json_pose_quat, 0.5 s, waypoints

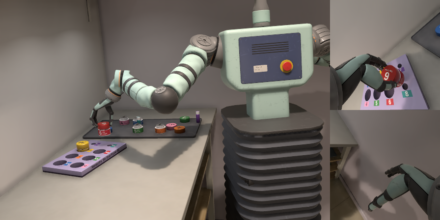R 384 -138 161, -1 0 -100, 100 0 -1, 81, tips 13 -10 103, 18 89 104, 3 90 105. L 83 642 113, -1 1 -100, -11 -99 0, 41, tips 16 -13 104, 20 -67 105, 5 -65 105. Base. Camera -1443 462 544, 97 -5 -25, -7 -99 -8
{"right": {"position": [0.384, -0.138, 0.161], "rotation": [0.004, -0.707, -0.707, 0.004], "gripper": 0.081, "thumb": [0.013, -0.010, 0.103], "index": [0.018, 0.089, 0.104], "middle": [0.003, 0.090, 0.105]}, "left": {"position": [0.083, 0.642, 0.113], "rotation": [0.002, -0.998, 0.055, 0.003], "gripper": 0.041, "thumb": [0.016, -0.013, 0.104], "index": [0.020, -0.067, 0.105], "middle": [0.005, -0.065, 0.105]}, "base": [0.000, 0.000, 0.000]}

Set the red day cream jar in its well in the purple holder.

{"right": {"position": [0.372, -0.134, 0.166], "rotation": [-0.001, -0.707, -0.707, 0.001]}, "left": {"position": [0.072, 0.645, 0.112], "rotation": [0.001, -0.998, 0.055, -0.002], "gripper": 0.026, "thumb": [0.018, -0.052, 0.089], "index": [0.018, -0.044, 0.100], "middle": [0.005, -0.046, 0.098]}, "base": [-0.065, 0.021, 0.000]}
